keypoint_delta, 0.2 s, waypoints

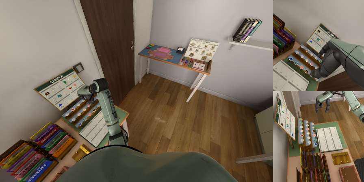R -367 577 421, -20 98 5, -91 -21 37, 42, tips 20 9 149, 20 88 150, 8 52 89, -14 49 80. Base. Camera 892, 0 75 67, 100 0 0

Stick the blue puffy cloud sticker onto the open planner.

R497500504482498508507501491t500511500i500489500m500500501r500500500 B500500500
